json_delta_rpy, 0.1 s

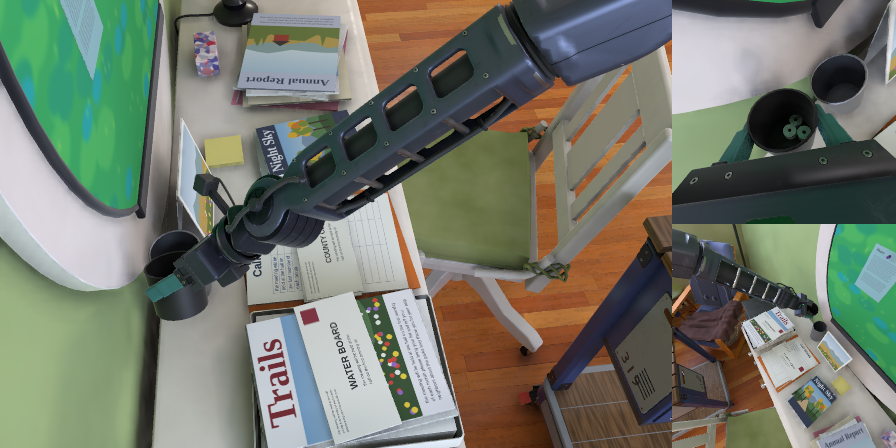R 1106 -182 178, 74 -8 -67, -46 -79 -41, 75. Camera 933 286 897, -7 -59 -80, -99 12 0

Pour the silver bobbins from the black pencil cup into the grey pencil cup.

{"arm": {"position": {"x": -0.4, "y": -0.1, "z": 0.2}, "rotation": {"roll": 0.1, "pitch": 0.0, "yaw": 0.2}, "grip": 0.59}}
